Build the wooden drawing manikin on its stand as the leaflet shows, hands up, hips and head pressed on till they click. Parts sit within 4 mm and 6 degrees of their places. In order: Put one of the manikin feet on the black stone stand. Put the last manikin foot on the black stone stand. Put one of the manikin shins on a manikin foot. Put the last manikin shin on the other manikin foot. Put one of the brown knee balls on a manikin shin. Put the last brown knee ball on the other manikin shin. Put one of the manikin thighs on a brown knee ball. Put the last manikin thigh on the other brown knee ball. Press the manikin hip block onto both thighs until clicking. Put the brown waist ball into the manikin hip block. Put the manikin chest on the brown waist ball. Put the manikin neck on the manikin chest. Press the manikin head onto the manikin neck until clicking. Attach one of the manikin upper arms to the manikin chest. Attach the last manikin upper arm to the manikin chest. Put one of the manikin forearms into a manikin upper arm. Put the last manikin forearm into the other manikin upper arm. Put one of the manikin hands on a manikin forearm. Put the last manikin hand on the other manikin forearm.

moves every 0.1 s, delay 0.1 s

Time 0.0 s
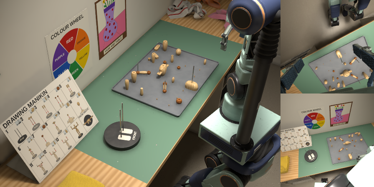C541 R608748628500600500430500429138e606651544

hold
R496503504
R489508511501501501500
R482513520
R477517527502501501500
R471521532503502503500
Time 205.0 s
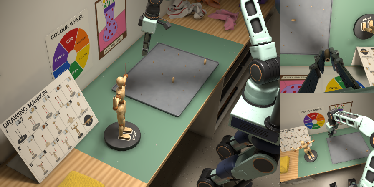C541 R506755622486599501480498402016e603670617

R475467454
R475468454499499500500
R476469456
R479472460499499500500
R482477465
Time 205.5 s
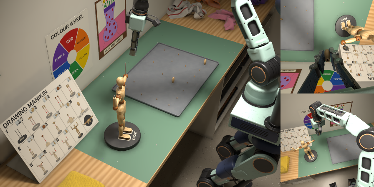C541 R493737597486599499481497402016e592670607

R485485471e483505491
R487493477e486506494
R491503486499499501500
R496510493
R499508499
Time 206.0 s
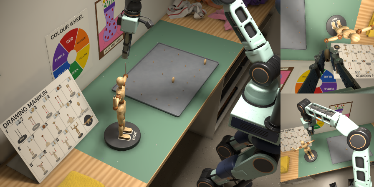C541 R487732584486599498482496402016e583672601

hold
hold
hold
R501502500
R501504500
R500505500
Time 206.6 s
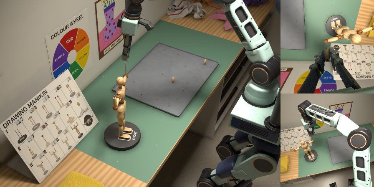C541 R487734584485599498482495402016e584672602

R500505500501500499500
R500505500
R500505500
R500505500
R500505500
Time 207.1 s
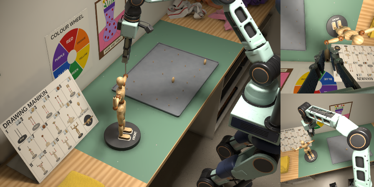C541 R487737584486599499482496402016e583673602

R500505500
R500504500
R500504500
R500505500
hold
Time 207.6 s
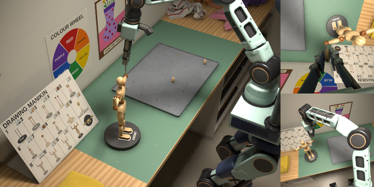C541 R487740584486599499482496402016e583673602

hold
hold
R500508499
R500517499
R500523499
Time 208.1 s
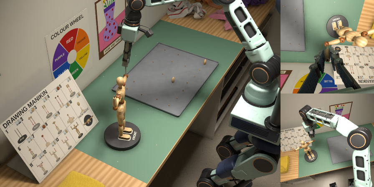C541 R487743584486599499482496402016e583673602

R500524498
R500519498
R500513499
R500507500
hold
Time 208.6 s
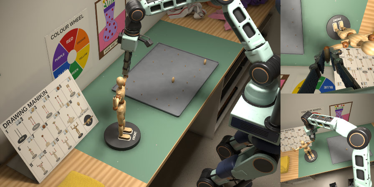C541 R487753583486599499482496402016e582674604

hold
hold
R500500500501500500513
hold
R500500500500500500500
hold
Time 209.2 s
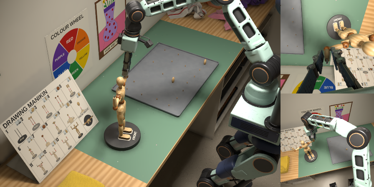C541 R487753583486599500482497402029e582674603

hold
hold
R510497498e510495502
R522494497e521487501
R533493500500502500500e531480499
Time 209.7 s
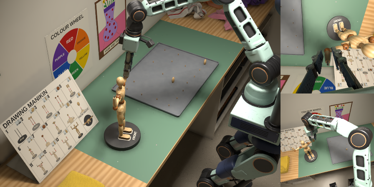C541 R490752583486599499482497402029e584673604

R539497506500504500500e537478497
R540507521500507500500
R539516534500512499500
R538522542500516499500
R537523544500518499500
